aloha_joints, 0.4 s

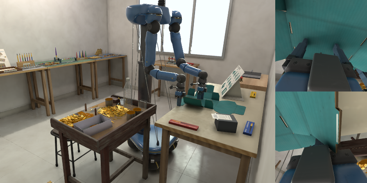R joints 6 -10 101 0 -91 -7, 368 -249 12, 0 -1 -100, 0 -100 1, 0. L joints -31 18 68 0 -86 31, 478 -20 15, 0 0 -100, 1 -100 0, 90. Torso joints 745. Base. Camera 905 -1683 596, -53 79 -30, 83 56 2
[-0.535, 0.321, 1.179, -0.001, -1.500, 0.547, 0.96, 0.112, -0.174, 1.764, -0.005, -1.591, -0.115, 0.00, 0.745, 0.000, 0.000, 0.000]

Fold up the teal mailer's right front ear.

[-0.532, 0.325, 1.140, 0.001, -1.469, 0.543, 0.96, 0.078, -0.172, 1.768, -0.002, -1.597, -0.082, 0.00, 0.744, 0.000, 0.000, 0.000]
